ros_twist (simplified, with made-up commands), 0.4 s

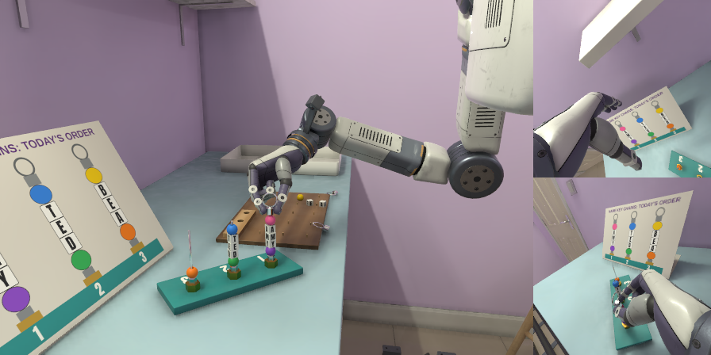R 422 -109 125, -18 72 -67, 97 26 2, 2, tips 15 36 125, 16 60 125, 7 45 65, -10 42 57, -22 41 52. L 624 -19 495, 0 0 -100, -100 0 0, 96, tips 15 12 123, 21 -106 124, 4 -106 125, -13 -107 122, -28 -104 102. Camera 281 565 364, 21 -94 -26, -98 -21 -2

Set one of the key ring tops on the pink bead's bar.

right_twist: {linear: {x: 0.000, y: 0.000, z: 0.000}, angular: {x: 0.00, y: 0.00, z: 0.00}}
right_gripper: {position: 0.020}
right_thumb: {thumb_x: -0.001, thumb_y: -0.047, thumb_z: 0.004}
right_index: {index_x: -0.004, index_y: 0.043, index_z: 0.004}
right_middle: {middle_x: 0.000, middle_y: -0.003, middle_z: 0.008}
right_ring: {ring_x: 0.000, ring_y: -0.001, ring_z: 0.005}
right_little: {little_x: -0.001, little_y: 0.000, little_z: 0.005}
left_twist: {linear: {x: 0.000, y: 0.000, z: 0.000}, angular: {x: 0.00, y: 0.00, z: 0.00}}
left_gripper: {position: 0.096}
left_thumb: {thumb_x: 0.000, thumb_y: 0.000, thumb_z: 0.000}
left_index: {index_x: 0.000, index_y: 0.000, index_z: 0.000}
left_middle: {middle_x: 0.000, middle_y: 0.000, middle_z: 0.000}
left_ring: {ring_x: 0.000, ring_y: 0.000, ring_z: 0.000}
left_little: {little_x: 0.000, little_y: 0.000, little_z: 0.000}
